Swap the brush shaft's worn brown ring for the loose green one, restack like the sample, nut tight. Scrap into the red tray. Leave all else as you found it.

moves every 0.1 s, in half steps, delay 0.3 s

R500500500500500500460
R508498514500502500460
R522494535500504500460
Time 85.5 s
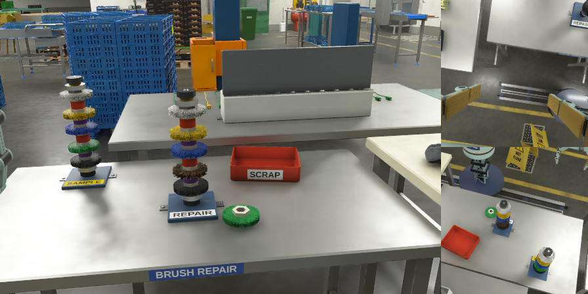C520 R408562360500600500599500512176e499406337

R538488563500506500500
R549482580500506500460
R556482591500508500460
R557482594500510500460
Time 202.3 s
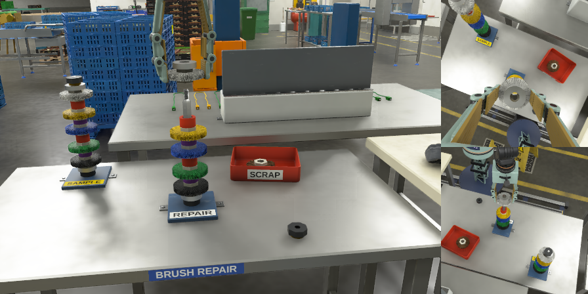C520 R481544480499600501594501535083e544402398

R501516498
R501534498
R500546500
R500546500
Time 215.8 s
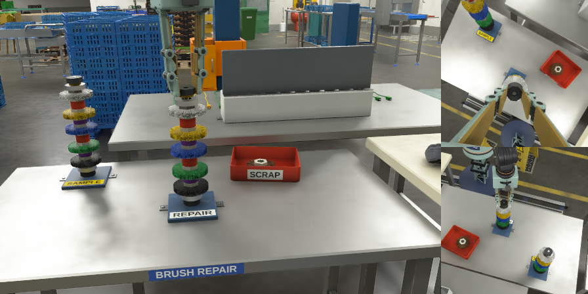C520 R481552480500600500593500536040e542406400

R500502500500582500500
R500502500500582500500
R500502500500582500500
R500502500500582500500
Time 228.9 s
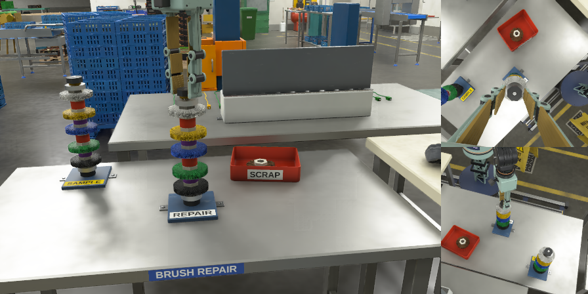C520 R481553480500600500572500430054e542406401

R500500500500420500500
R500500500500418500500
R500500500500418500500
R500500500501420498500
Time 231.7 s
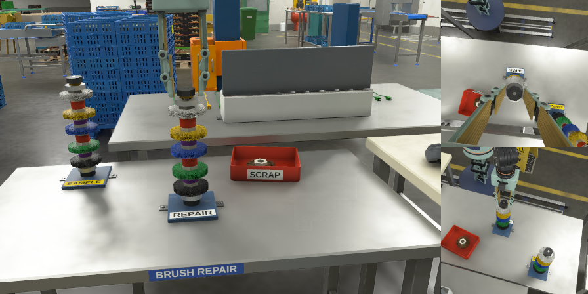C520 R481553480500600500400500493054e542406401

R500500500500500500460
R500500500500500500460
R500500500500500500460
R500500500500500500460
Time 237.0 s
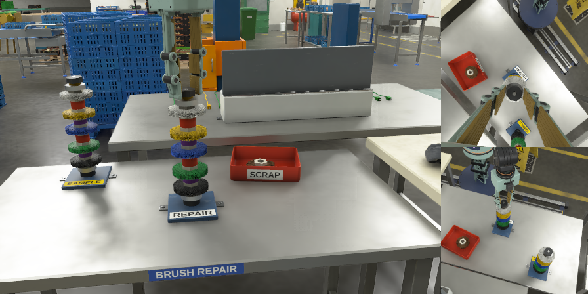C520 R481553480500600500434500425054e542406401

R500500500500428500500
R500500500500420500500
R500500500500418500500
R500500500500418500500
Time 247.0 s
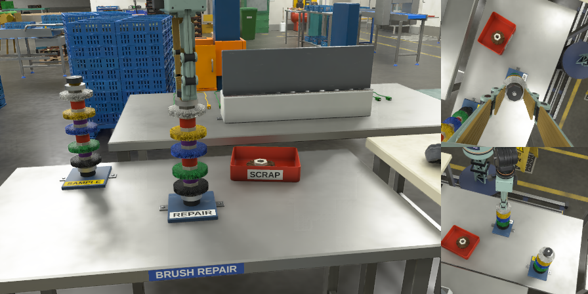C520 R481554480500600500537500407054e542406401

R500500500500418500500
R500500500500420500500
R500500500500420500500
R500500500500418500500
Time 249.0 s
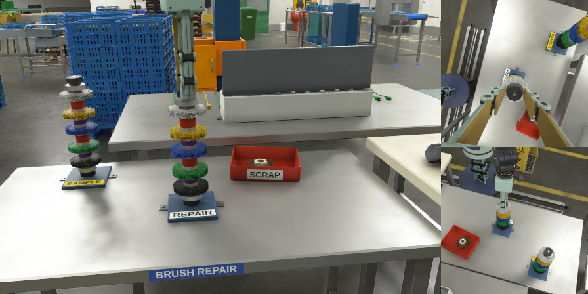C520 R481553480500600500470500595054e542406401

R500500500500420500500
R500500500500418500500
R500500500500418500500
R500500500500420500500
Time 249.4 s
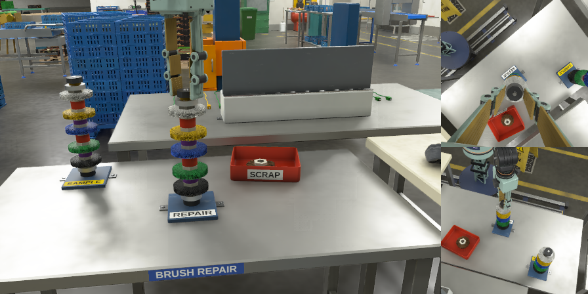C520 R481553480500600500420500560054e542406401

R500500500500432500500
R500500500500462500500
hold
hold
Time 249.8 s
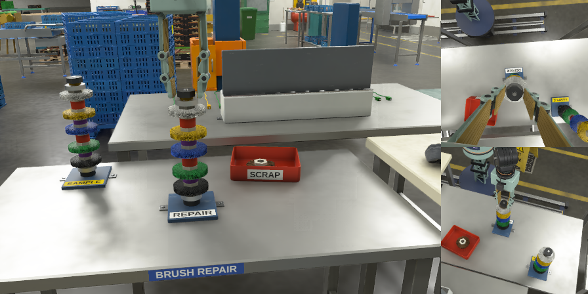C520 R481553480500600500400500504054e542406401

R500500500500502500460
R500500500500502500460
R500500500500500500460
R500500500500500500460
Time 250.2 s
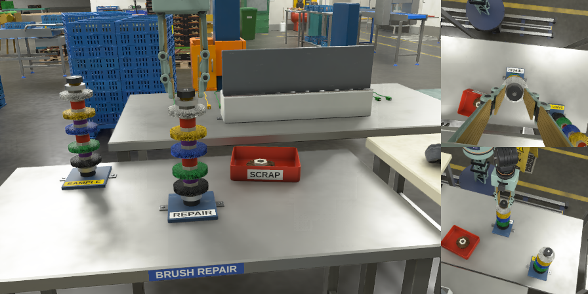C520 R481553480500600500400500494054e542406401

R500500500500500500460
hold
R500500500500502500500
R500500500500528500500
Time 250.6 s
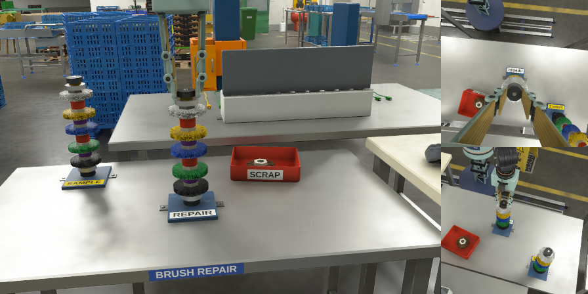C520 R481553480500600500400500494040e542406401

R500500500500560500500
R500500500500578500500
R500500500500582500500
R500500500500582500500
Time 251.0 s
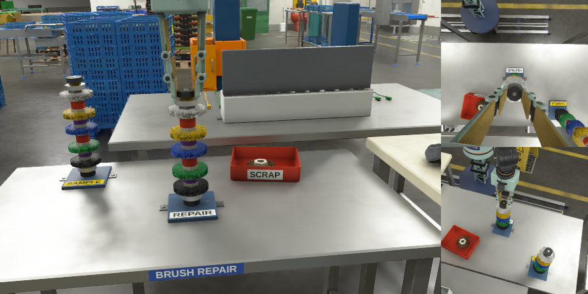C520 R481553480500600500400500509040e542406401

R500500500500582500500
R500500500500582500500
R500500500500582500500
R500500500500582500500
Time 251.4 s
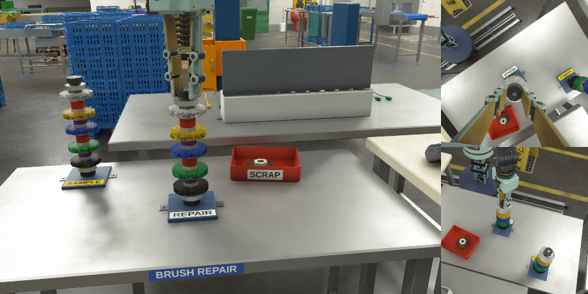C520 R481554480500600500424500565040e542406401

R500500500500582500500
R500500500500582500500
R500500500500582500500
R500500500500582500500
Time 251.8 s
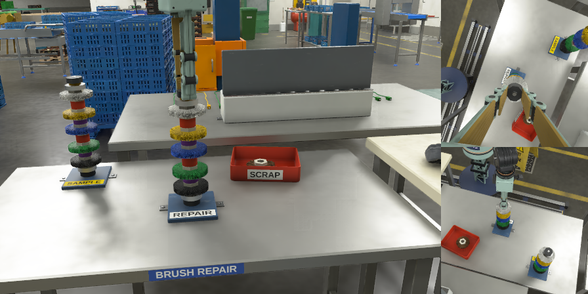C520 R481554480500600500475500597040e542406401

R500500500500582500500
R500500500500582500500
R500500500500582500500
R500500500500582500500
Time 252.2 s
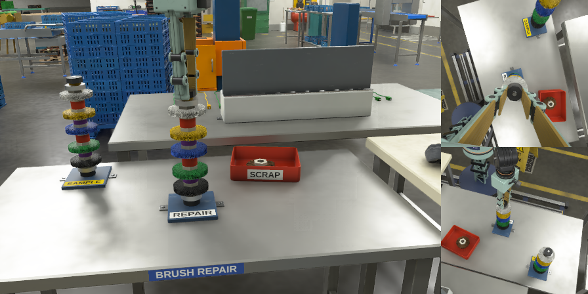C520 R481554480500600500536500593040e542406401

R500500500500582500500
R500500500500582500500
R500500500500582500500
R500500500500582500500
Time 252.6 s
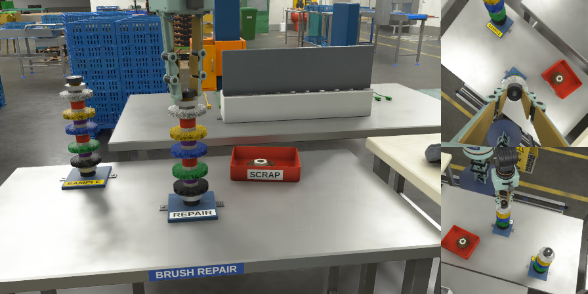C520 R481554480500600500584500555040e542406401

R500500500500582500500
R500500500500582500500
R500500500500582500500
R500500500500582500500
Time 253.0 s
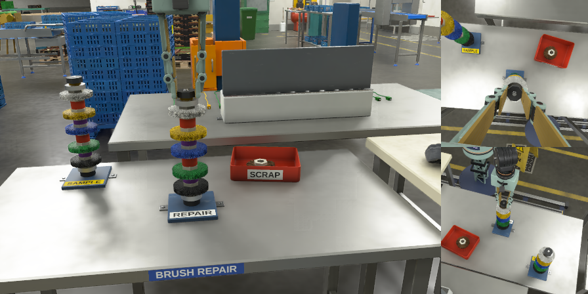C520 R481554480500600500600500497040e542406401

R500500500500584500500
R500500500500584500500
R500500500500584500500
R500500500500584500500
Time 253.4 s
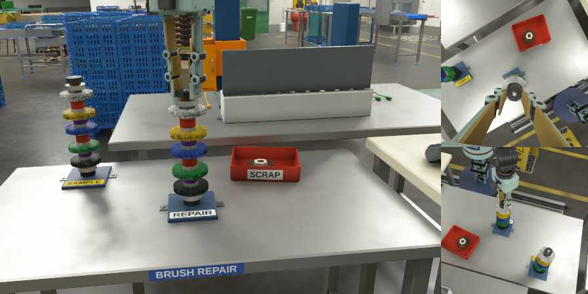C520 R481554480500600500580500440040e542406401

R500500500500584500500
R500500500500584500500
R500500500500570500500
R500500500500540500500
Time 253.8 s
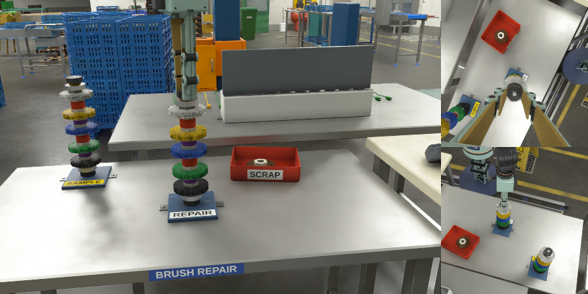C520 R481554480500600500530500405040e542406401

hold
hold
R500500500500504500539
hold
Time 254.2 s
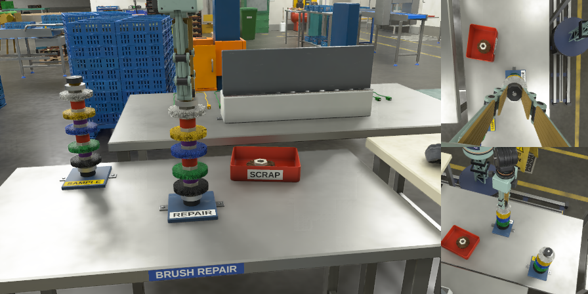C520 R481554480500600500492500400041e542406401

hold
R500500500500504500500
hold
hold
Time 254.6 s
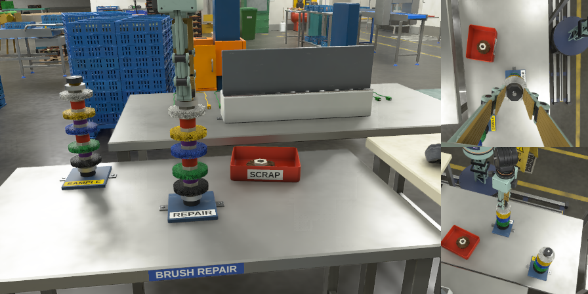C520 R481554480500600500491500400058e542406401

R500498500
R500482500
R500460500
R508440491
R518430476
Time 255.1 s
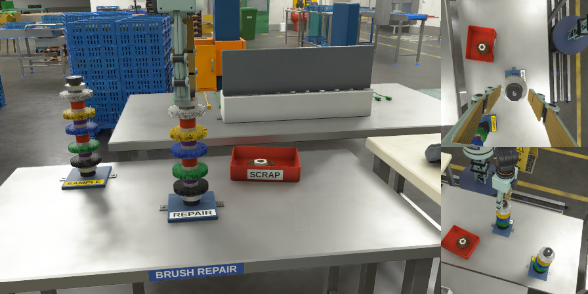C520 R481554480500600500490500400080e542406401

R533434454
R543446439
R551456430
R553460431
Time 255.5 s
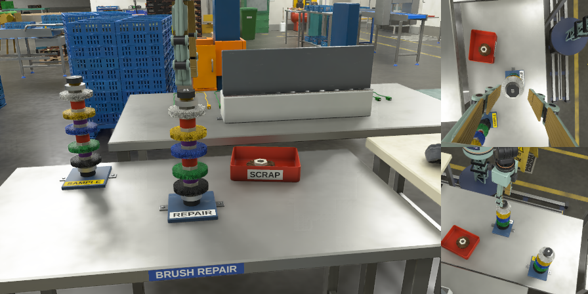C520 R483542478500600500490500400080e545400396

R544468442
R531478458
R517488478
hold
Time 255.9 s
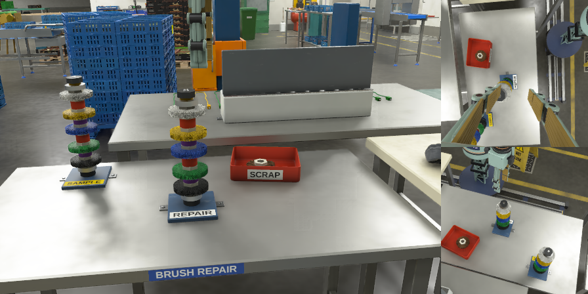C520 R493532464499600502490502401080e555387382

hold
hold
hold
hold
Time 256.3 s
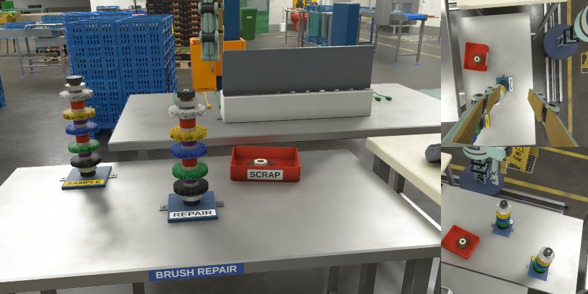C520 R497529458499600501490501401080e559382377

hold
hold
hold
hold
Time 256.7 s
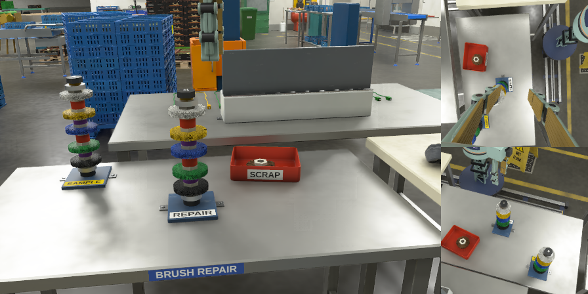C520 R497529458500600500490500400080e559383378

hold
hold
hold
hold
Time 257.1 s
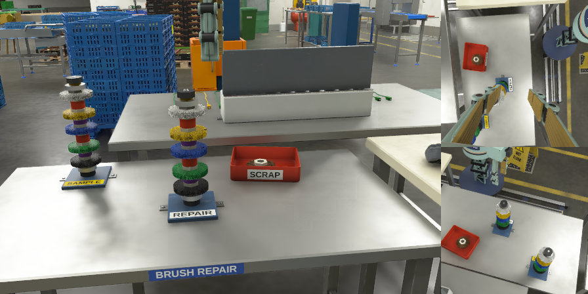C520 R497529458500600500490500400080e559383378

hold
hold
hold
hold
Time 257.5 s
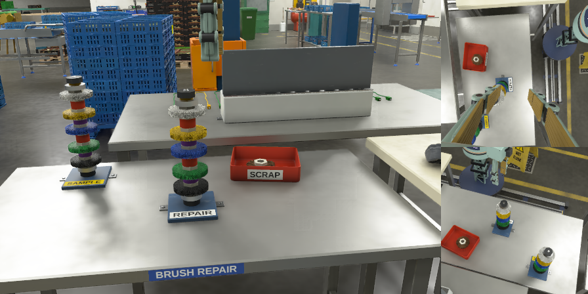C520 R497529458500600500490500400080e559383378

done
